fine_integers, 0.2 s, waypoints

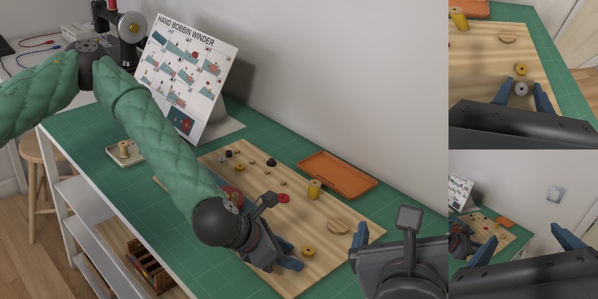R 626 -396 300, 89 42 -17, 45 -79 43, 110. L 697 -173 23, 68 -36 -64, -47 -88 0, 43. Camera 129 -547 716, 59 60 -54, 71 -70 1
62614,-39618,30015,21621,10272,20220,11000,69650,-17262,2338,25906,-6488,12128,4258

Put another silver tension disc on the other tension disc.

62632,-39622,30006,21611,10280,20214,11000,69680,-17270,2192,25915,-6483,12105,1558
